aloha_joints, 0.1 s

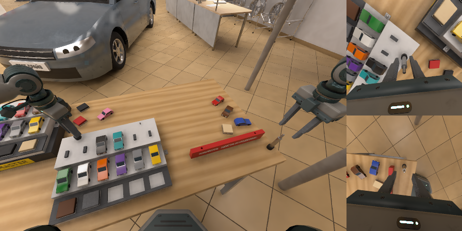R joints 85 81 -79 121 92 -95 115, 453 -466 159, 0 0 -100, -97 -26 0, 56. L joints 88 76 -90 121 89 -89 -163, 468 431 115, 0 0 -100, 47 88 0, 38. Torso joints 672. Base. Head 0 48. Camera 133 0 595, 67 0 -74, 0 -100 0
[1.534, 1.328, -1.564, 2.119, 1.547, -1.548, -2.845, 0.30, 1.487, 1.405, -1.383, 2.105, 1.612, -1.666, 2.006, 0.44, 0.672, 0.000, 0.000, 0.000, 0.001, 0.837]

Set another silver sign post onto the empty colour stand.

[1.534, 1.328, -1.564, 2.119, 1.547, -1.548, -2.845, 0.30, 1.479, 1.406, -1.387, 2.105, 1.606, -1.656, 2.005, 0.44, 0.672, 0.000, 0.000, -0.001, -0.002, 0.837]
